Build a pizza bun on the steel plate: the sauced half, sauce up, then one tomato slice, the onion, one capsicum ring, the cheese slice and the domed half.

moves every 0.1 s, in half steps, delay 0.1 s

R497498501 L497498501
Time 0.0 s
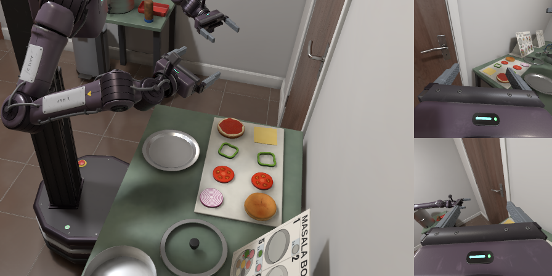C543 R508656489559507580578519441110e398678449 L534700601562507422422508438110e418668673

B499497495
B495489481
B491479464
B487471450
B484465441
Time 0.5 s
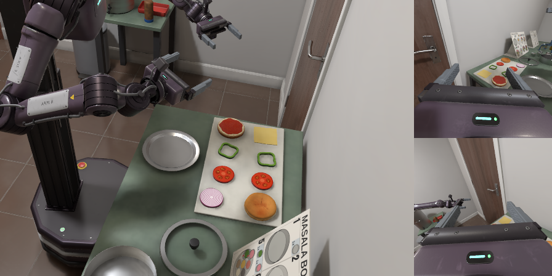C543 R501656476565508575573519435110e390678445 L535700586556507417417507445110e423668667

B482463437
B483466440
B486471449
B490479463
B495489480
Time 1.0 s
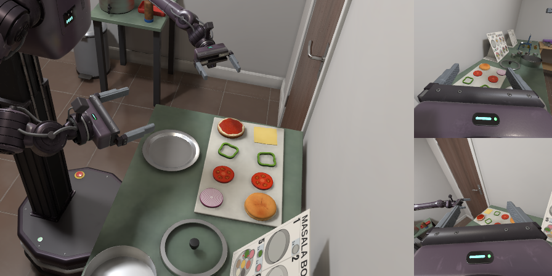C543 R471656434580507559557520420110e357678430 L528699534537507407407508464110e439668639

B501496490
B510495484
B519489467
R500504489 B526482451
B531478442
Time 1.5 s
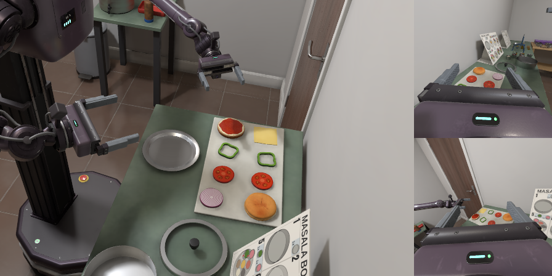C543 R466656424585507552550519415110e350678427 L532700518528507404404507473110e450668628

B533477438
L496498499 B532478440
B527481448
B520486461
B511492478
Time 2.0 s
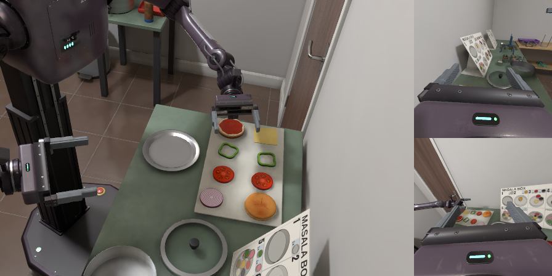C543 R453657389594507532530520407110e340678421 L538700466506507400400508494110e482668594

hold
hold
hold
hold
hold
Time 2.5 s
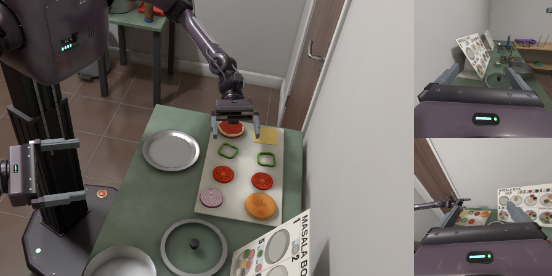C543 R450656388595507530528519406110e338678420 L537699463504507400400508496110e486668588

hold
hold
hold
hold
hold
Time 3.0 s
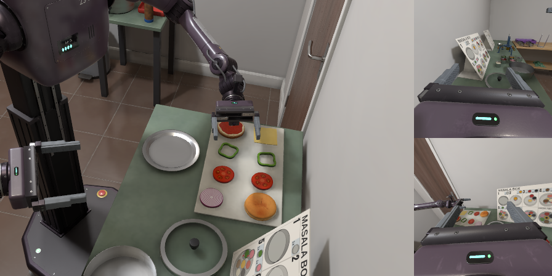C543 R451656387595507530528520406110e338678420 L537700462504507400400508496110e487668588

L500508517504492501500
L501520532508482501500
L499526544510476502500
L498530551511472504500
L500534558513470505500
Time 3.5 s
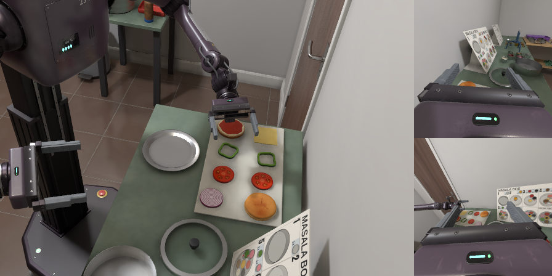C543 R451656387595507530528520406110e338678420 L538704470518514403402507483110e483665593

L500536562513468505500
L502538563512466507500
L502538563512466509500
L500538562512466509500
L498538563512466509500
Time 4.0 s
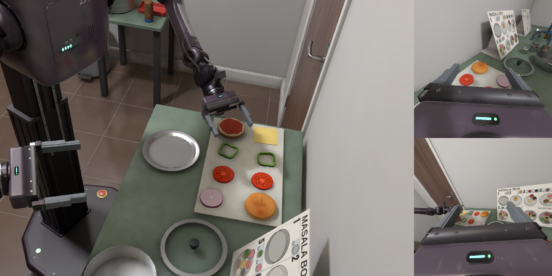C543 R451656387595507530528520406110e338678420 L538715487546528415411504454110e475658603

L498536563512466509500
L497536565511466510500
L497538565508466512500
L499538566508466512500
L497536565508466512500e468512505
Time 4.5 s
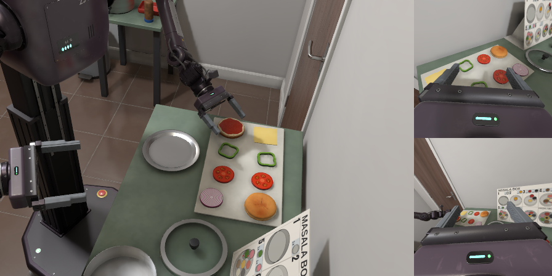C543 R451656387595507530528520406110e338678420 L538726505566541438431502428110e469656607

L495536564508466512500
L495538564508466514500
L495538564506466513500
L496536563506468513500
L494532557504472512500
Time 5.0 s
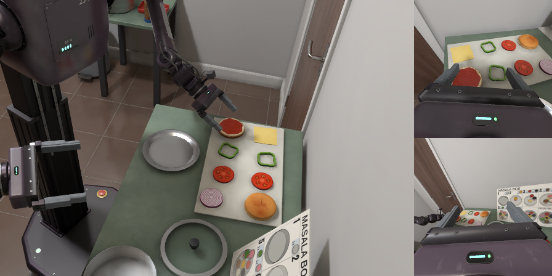C543 R451656387595507530528520406110e338678420 L537737523576554464457501410110e461659608

L495524547503476510500
L495520537501480509500
L497512525500486506500
L498508516501492503500
hold
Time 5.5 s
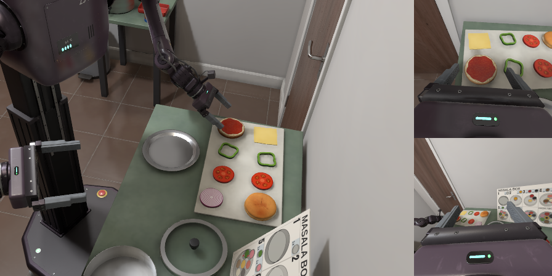C543 R451656387595507530528520406110e338678419 L537742533577561480475500403110e457660608

hold
L497498501
hold
L502502501
L511516498
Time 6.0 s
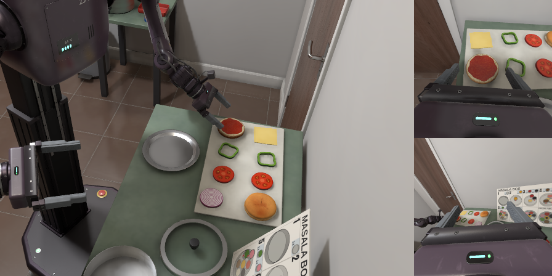C543 R451656387595507530528520406110e338678419 L536743533577561481475500403110e456661608

L521530495
L528538493
L528542493
L523538496
L516530497
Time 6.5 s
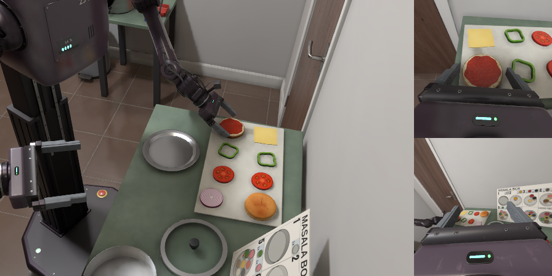C543 R451656387595507530528520406110e338678419 L543752532577561481475500403110e457669603

L507516498
hold
hold
hold
L497500503501500503470
hold
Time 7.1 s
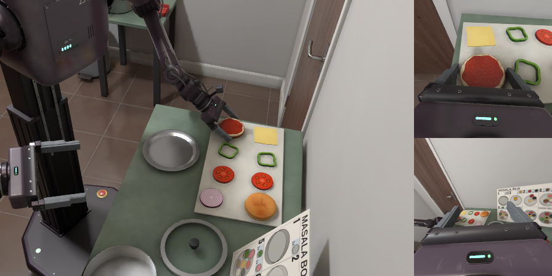C543 R451656387595507530528520406110e338678420 L545755531577560480475500403110e458672600

L499500502500500500500
hold
hold
hold
hold
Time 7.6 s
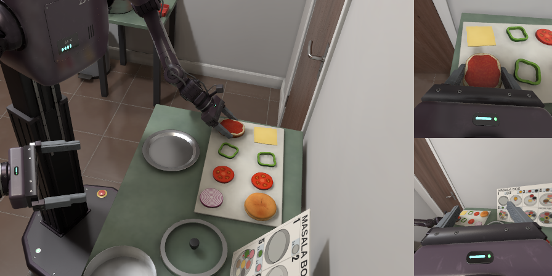C543 R451656387595507530528520406110e338678419 L545755531577561480475500403080e458672600

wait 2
L499496502
L497474501
L498448499
L494438498
L491440497e503468520
L492462497
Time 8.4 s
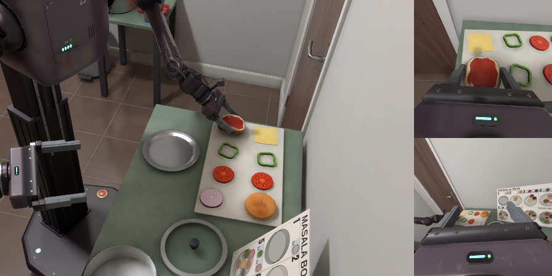C543 R451656387595507530528520406110e338678420 L544746531577561480475500403080e459666604

hold
hold
hold
hold
hold
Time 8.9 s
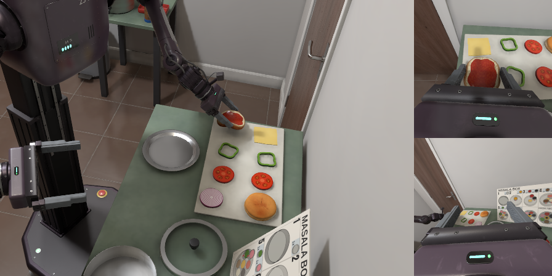C543 R451656387595507530528520406110e338678420 L544742530577561481475500403080e459663606

L499498504
hold
hold
L497498501
hold
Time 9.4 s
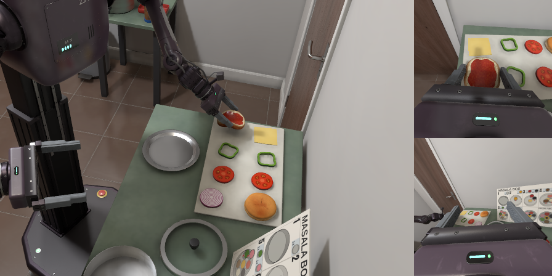C543 R451656387595507530528520406110e338678420 L544741531577561480475500403080e459663606

hold
hold
L480498490500502500500
L459498478500506500495
L438498466499510502500
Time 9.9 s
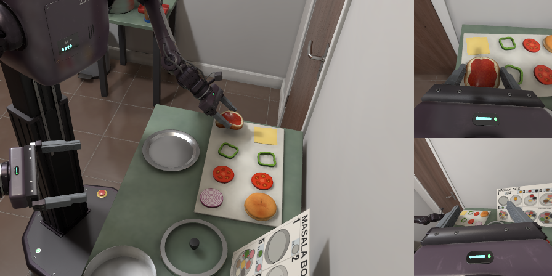C543 R451656387595507530528520406110e338678420 L541741529576561480474500403080e459663606

L421498454501512503500
L411498448501512503500
L407498446499512502500
L407498446500514500500
L408498444502514501500
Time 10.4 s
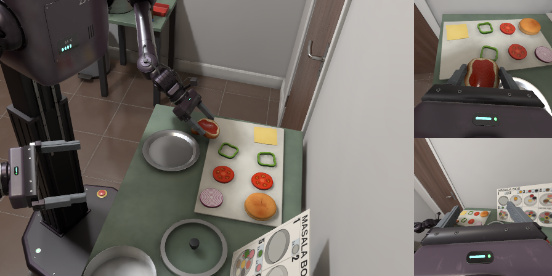C543 R451656387595507530528520406110e338678420 L518741516572563471463500407075e453666605

L407498446501514503500
L411502448499514502500
L424518457499510502500
L443532468499506502500
L468544484500504500500
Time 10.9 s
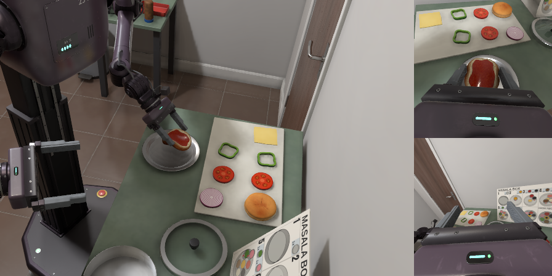C543 R451656387595507530528520406110e338678419 L494743502567565464453500412075e441675599

L485550494500502500500
L496548500e489514483
L499540502499500502535
L499522504
L499506504500500500500
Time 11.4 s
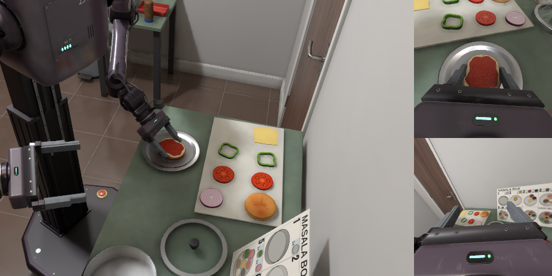C543 R451656387595507530528520406110e338678419 L492755500567565463452500413075e438679594

hold
hold
hold
hold
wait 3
L497476501
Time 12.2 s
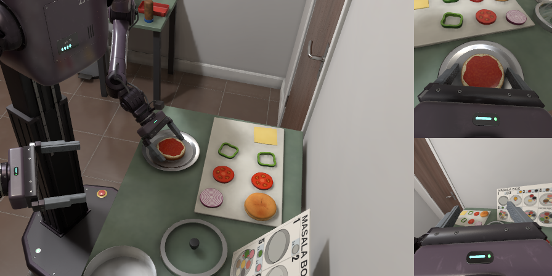C543 R451656387595507530528520406110e338678419 L491756500567565463451500413110e438680594

L499452502500500500477
L509442499
L525442490499502497500
L552462475497506497500
L579486461497508497500
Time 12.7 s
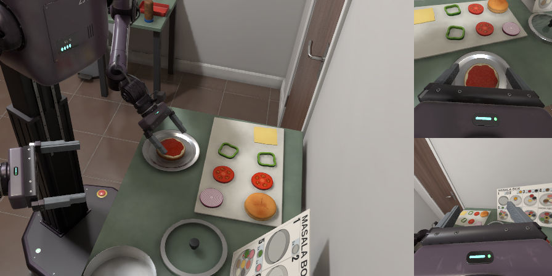C543 R451656387595507530528520406110e338678419 L494744499567564463451500413110e439677597

L589496456499510497500
L587498455497510497500
L579498461497508497500
L570498466497508497500e533518474
L557498472
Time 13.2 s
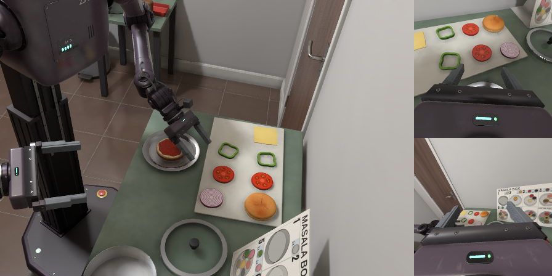C543 R451656387595507530528520406110e338678419 L517742487566561456444500417087e453682591

L544498478498504499500
L529498485498504499500
L517498494
L507498498
hold
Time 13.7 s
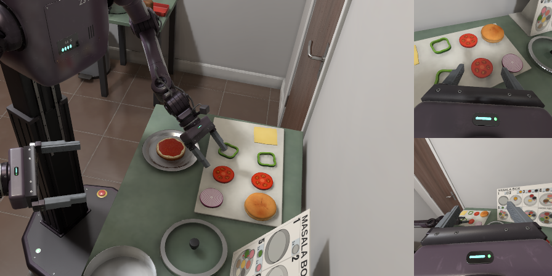C543 R451656387595507530528520406110e338678420 L528742481565560453441500419087e458685586

hold
hold
L508516495
L520534486
L525542484
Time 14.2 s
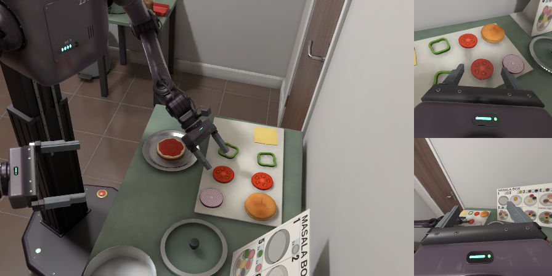C543 R451656387595507530528520406110e338678420 L530745480565560453441500419087e458686585

L523544483500502500479
L519538488
L514528492
L506514496
L500504500
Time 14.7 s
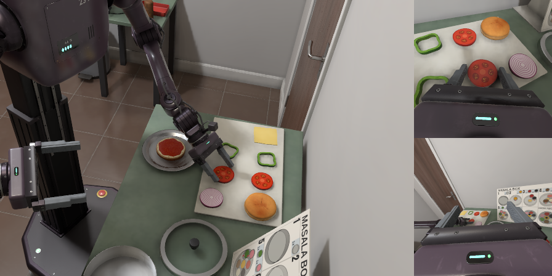C543 R451656387595507530528520406110e338678420 L535755475564560452440500420068e461690577

hold
hold
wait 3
L499496504
L499478504
L499458504e496494511
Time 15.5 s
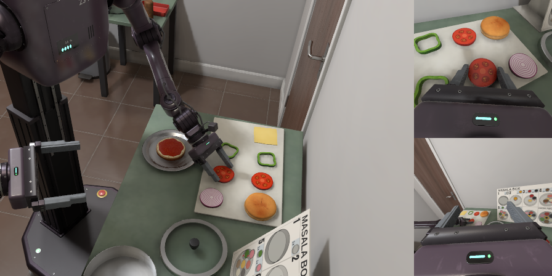C543 R451656387595507530528520406110e338678420 L535754476564560452440500420067e461690577

L494448504
L490450505
L494468504
hold
hold
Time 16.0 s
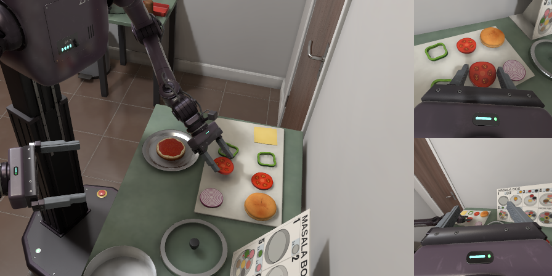C543 R451656387595507530528520406110e338678420 L534744476564560452440500420066e461688581

hold
hold
L473496516
L443496532502500501500
L423494546
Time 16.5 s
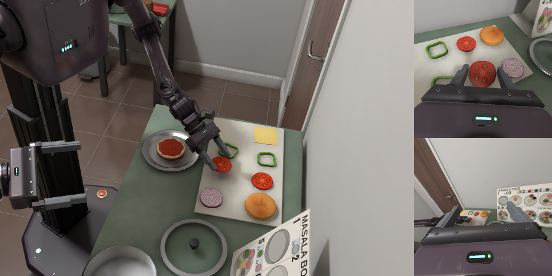C543 R451657386595507530528520406110e338678420 L530743478564560452440500420066e460687582

L410494552501500503500
L403494554502498505500e459466549
L403496554e456466543
L404496552503500503500e463462542
L409498549e466462534
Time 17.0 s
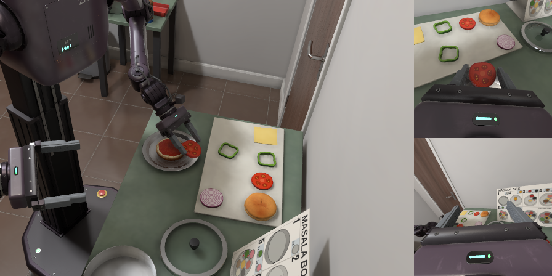C543 R451656387595507530528520406110e338678420 L505742492562563454441500420066e450678596

L430514540502500501500
L454532528
L477542515
L493540506500500500518
L499524502
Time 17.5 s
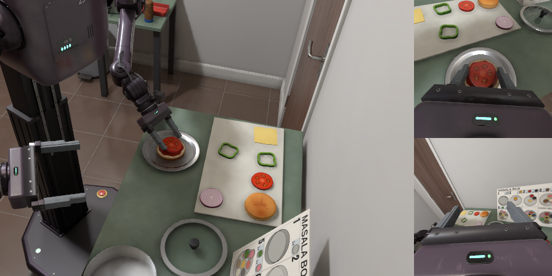C543 R451656387595507530528520406110e338678419 L491749500562564455440500420066e443672601

hold
hold
hold
hold
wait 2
L497474501500500500507
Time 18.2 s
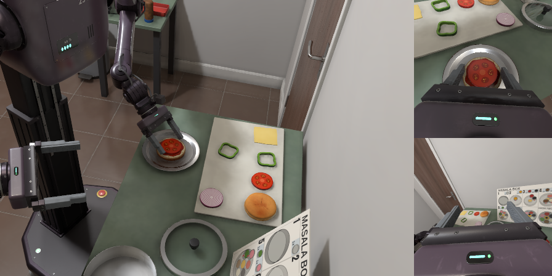C543 R451656387595507530528520406110e338678419 L491751500561565455440500420084e443674600

L500450496
L517454470498504499500
L537468441497508497500
L552482423497512497500
L558496417497512497500
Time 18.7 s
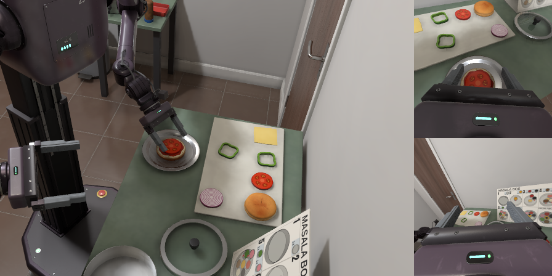C543 R451656387595507530528520406110e338678420 L494742493561563452438500422091e446675599

L560500413497512497500
L557502415497514497500e532546442
L555502420496514499500e532538443
L549502426496512499500
L541500441496510499500
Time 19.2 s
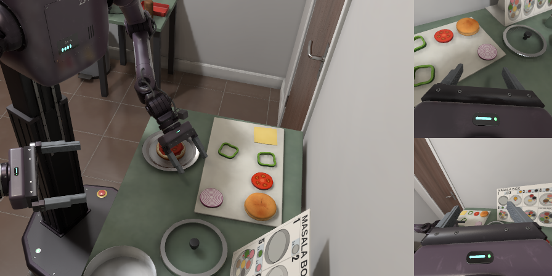C543 R451656387595507530528520406110e338678420 L511742469556561443429500430091e455688583

L532500454498508499500
L522500470
L511500483498502499500
L504500495498502499500
hold
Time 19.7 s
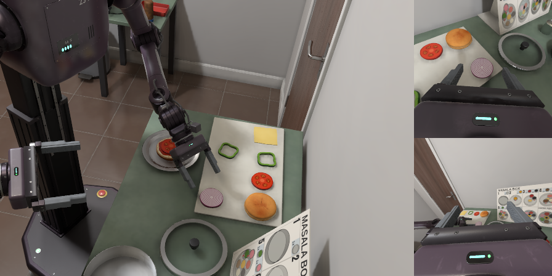C543 R451656387595507530528520406110e338678420 L519742457553559439425500434091e460692574

hold
L499498502
L500502500
L507516492
L516532485
